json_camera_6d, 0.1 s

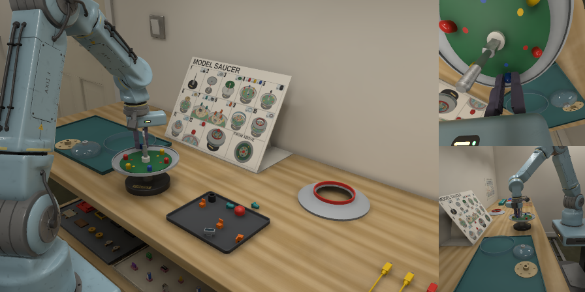R -223 -5 1113, 2 93 36, -96 12 -27, 12. Base. Camera 552, 0 -91 -41
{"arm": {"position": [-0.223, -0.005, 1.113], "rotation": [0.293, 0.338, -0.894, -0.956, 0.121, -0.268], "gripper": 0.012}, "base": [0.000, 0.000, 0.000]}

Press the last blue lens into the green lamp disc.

{"arm": {"position": [-0.223, -0.001, 1.116], "rotation": [0.294, 0.339, -0.894, -0.956, 0.120, -0.269], "gripper": 0.000}, "base": [0.000, 0.000, 0.000]}
